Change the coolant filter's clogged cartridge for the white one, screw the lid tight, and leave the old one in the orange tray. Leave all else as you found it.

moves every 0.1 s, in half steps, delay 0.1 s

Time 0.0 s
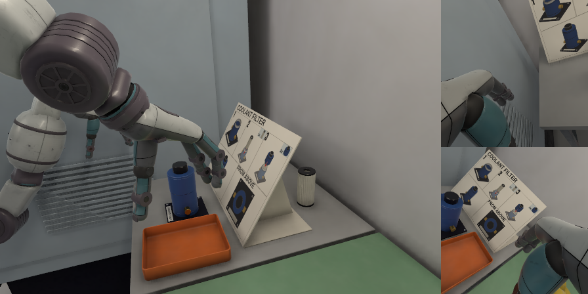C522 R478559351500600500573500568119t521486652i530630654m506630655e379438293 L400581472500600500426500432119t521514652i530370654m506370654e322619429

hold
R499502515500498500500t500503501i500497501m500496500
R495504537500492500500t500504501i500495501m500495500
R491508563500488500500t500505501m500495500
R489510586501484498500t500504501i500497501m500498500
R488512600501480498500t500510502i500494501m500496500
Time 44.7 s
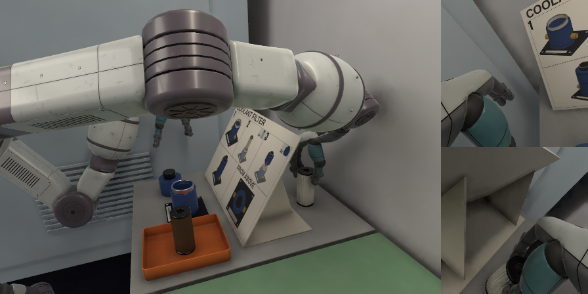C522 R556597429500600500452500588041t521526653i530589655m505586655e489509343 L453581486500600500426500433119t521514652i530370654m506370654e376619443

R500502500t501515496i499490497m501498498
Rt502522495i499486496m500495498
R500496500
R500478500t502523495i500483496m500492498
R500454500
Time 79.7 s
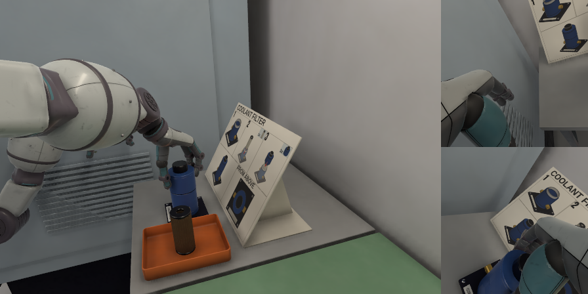C522 R465590427501600500564500577073t522510653i530603655m506604655e425504298 L401581472500600500426500433119t521514652i530370654m506370654e323619429

R500500500499540502500t500528497i499484499m500492499
R502500501500564500500t501529496i499481498m500489498e514490535
R502500501500580500500m500488498e522490555
R502502501498590499500
R502500501498598499500e530466601
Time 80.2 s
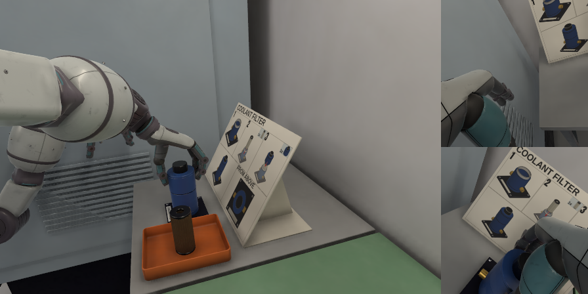C522 R465590427499600501594500534070t522513653i530603655m505604654e428502304 L401581472500600500426500433119t521514652i530370654m506370654e323619429

R502500501498606499500
R502500501496608500500e528478624
R501500498495608502500
R499500497497610501500
R499500497497610501500e513506601
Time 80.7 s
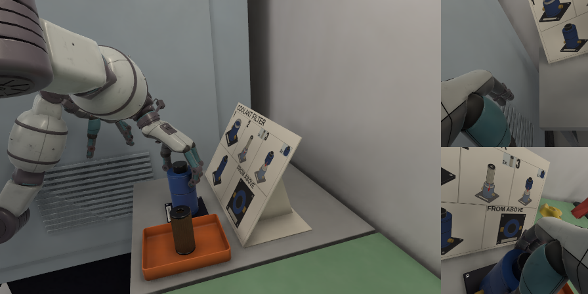C522 R466590427500600502580501440070t523512653i530603654m505603654e435496332 L401581472500600500426500433119t521514652i530370654m506370654e323619429

R498500499497608503500
R496500499499608504500e509524567
R496500499499608504500
R496500499499608502500t499529496i500481498m501490499
R496500499501608503500
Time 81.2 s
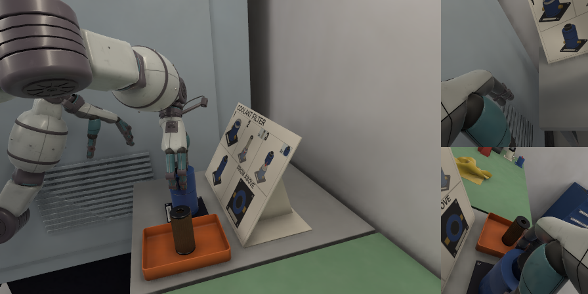C522 R467590426501600500489500401070t524512653i530603654m505603654e437500352 L401581472500600500426500433119t521514652i530370654m506370654e323619429

R496500499501608503500
R496500499501608503500
R496500499502606501500e505522463
R496500500502606501500
R496500500502608501500
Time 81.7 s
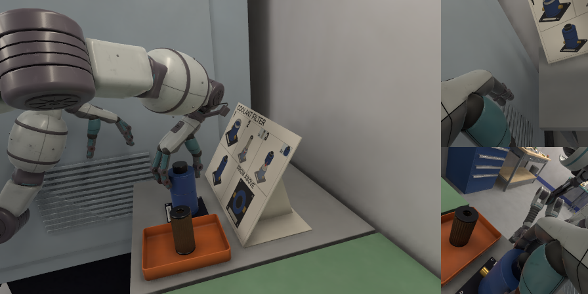C522 R466590426500600499410500457070t523512653i531602655m506603654e438504351 L401581472500600500426500433119t521514652i530370654m506370654e323619429

R496500500504608500500e494512404
R496502500504608500500
R497502501504608500500
R497500501503604499500e476504388
R499500502503590499500
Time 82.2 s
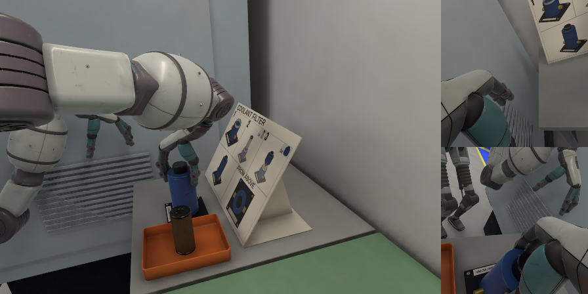C522 R465590426500600499417501555070t522512653i531602654m506603654e436506328 L401580472500600500426500433119t521514652i530370654m506370654e323619429

R499500502504574500500
R500500504503562499500
R500500504503554499500
R503500503503546499500t507530496i497483498
R501500503501536498500t511530497e486496469
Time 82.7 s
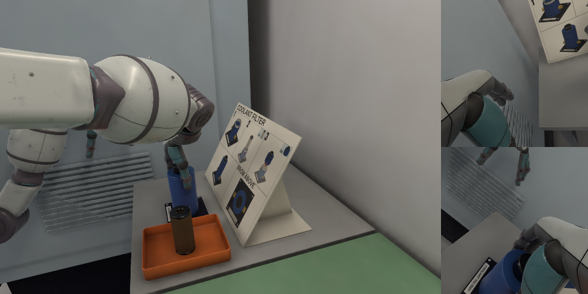C522 R465590426499600500464500593069t513512652i533601655m506603655e430505309 L401581472500600500426500433119t521514652i530370654m506370654e323619429

R501500503501522498500t515530497
Rt517530497
Rt519530497
hold
R498500499500510500500t520531497i496483498m499491498
R497500501500530500500
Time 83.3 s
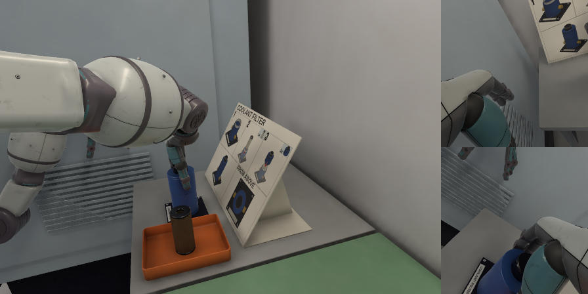C522 R465590427500600500474500597069t512512652i533601655m506602655e429504305 L401581472500600500426500433119t521514652i530370654m506370654e323619429

R496500500498546499500t521531497i496482498
R494500500498534499500
hold
Rt508531496
Rt503530496
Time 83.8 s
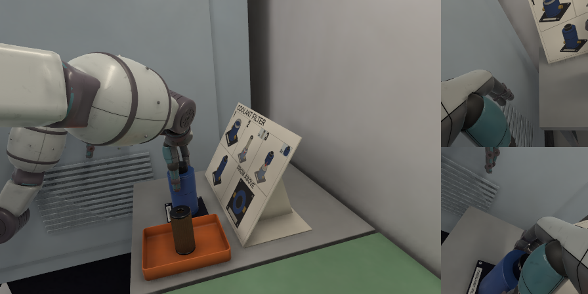C522 R464590427500600500496500600069t528512654i530601655m504602654e427501303 L400580472500600500426500433119t521514652i530370654m506370654e323619429

R503500499501510498500
R504500500501530498500t502530496e493486491
R504500501500542500500
R506500500500532500500
Rt503529496i498485498
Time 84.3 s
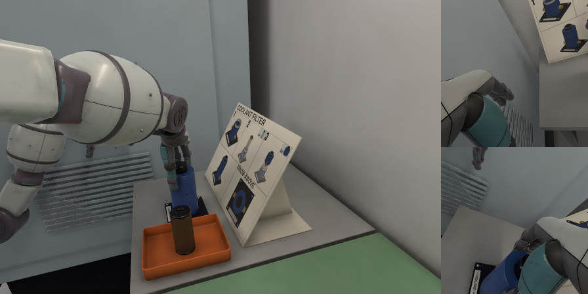C522 R464590427499600500512500599068t526513654i531599655m505603654e426498301 L400580472500600500426500433119t521514652i530370654m506370654e323619429

hold
hold
R511500498501504498500t501520498i498490499m500492499
Rt500506500i499497500m500498500
R511498498501502498500t500499500i500501500m500501500
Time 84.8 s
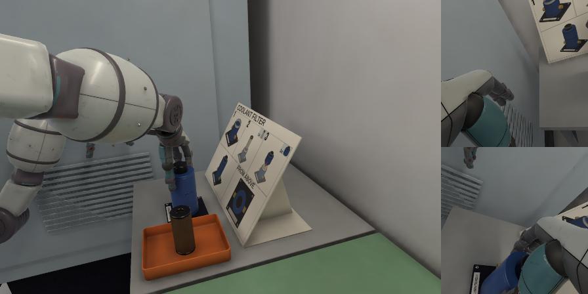C522 R463590427500600500516500599068t526513654i531599655m505603654e425497301 L400580472500600500426500433119t521514652i530370654m506370654e323619429

hold
Rt498500500m500501500
Rt498500500i499500500m500501500
R503498499t498498500i499502500m500504500
R503494499t496495500i499509500m500507500
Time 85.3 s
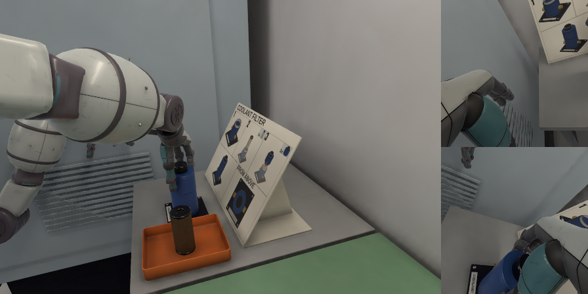C522 R465590427500600501517499599074t527509654i531602655m505605655e425497301 L401581472500600500426500433119t521514652i530370654m506370654e323619429

R503476499t495491499i499513499m500509500
R501450498500498500500t496490499i499513499m500510500
R498420499500486500500t498490500i499510500m500511500e492498486
R496404494499476502500t499491500i500508500m500511500e492498486
R492408471499470502500m501506500e487508472
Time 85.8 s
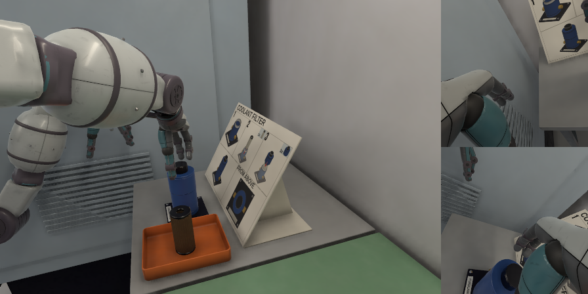C522 R465577427501600500510499599103t522496653i530620655m505620655e424496299 L401581472500600500426500433119t521514652i530370654m506370654e323619429

R483426444499468502500m501501500e480526452
R475450418499468502500m500499500
R471470408499468502500
R473484419497474501500
R481490444497480501500
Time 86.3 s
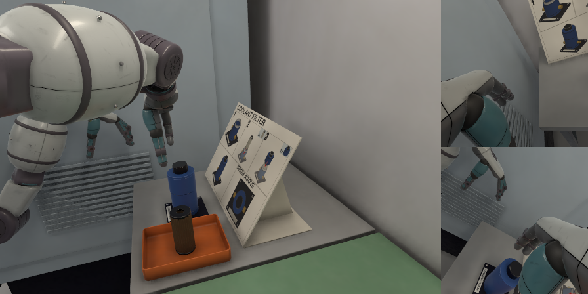C522 R459561409501600501482499598110t522492653i530623654m506623655e417504285 L401581472500600500426500433119t521514652i530370654m506370654e323619429

R492496471
hold
R498502499
hold
hold
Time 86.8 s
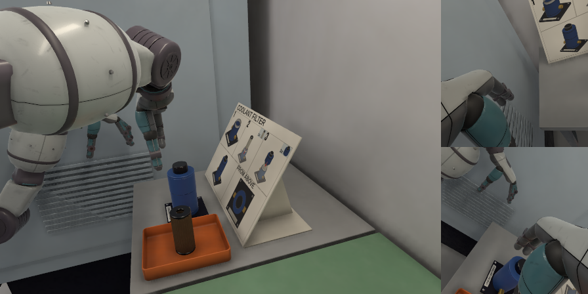C522 R457560403500600500475500597110t522492653i530623654m506623655e415509280 L401581472500600500426500433119t521514652i530370654m506370654e323619429

hold
hold
hold
hold
hold
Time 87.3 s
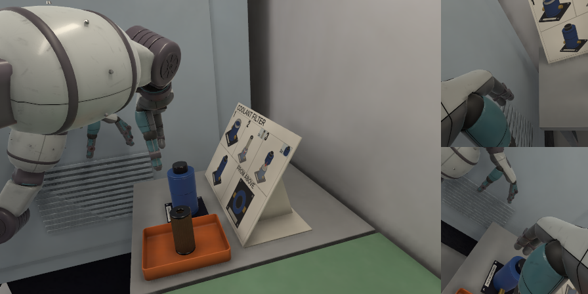C522 R457560403500600500475500597110t522492653i530623654m506623655e415509280 L401581472500600500426500433119t521514652i530370654m506370654e323619429

hold
hold
hold
hold
hold
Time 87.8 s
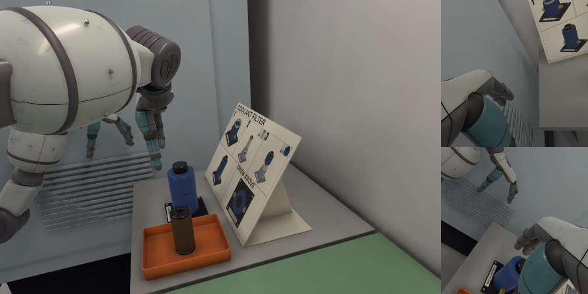C522 R457560403500600500475500597110t522492653i530623654m506623655e415509280 L401581472500600500426500433119t521514652i530370654m506370654e323619429

done
